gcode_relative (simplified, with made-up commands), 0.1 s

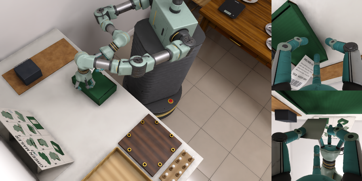R 572 79 163, 87 23 -45, -3 91 41, 60, tips 0 -38 146, 33 19 147, -33 19 147. L 660 171 126, 4 2 -100, 90 44 5, 50, tips 0 33 147, 29 -16 147, -29 -17 147. Base. Camera 836 962 1489, -29 -41 -86, -91 39 11

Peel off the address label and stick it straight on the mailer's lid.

T1 G91 G1 X-1.8 Y10.6 Z-1.7 A-0.3 B0.0 C-0.8 S60.0
T1 M100 (thumb) 0.0 0.9 0.2
T2 G91 G1 X0.0 Y0.0 Z0.0 A0.0 B0.0 C0.0 S50.3
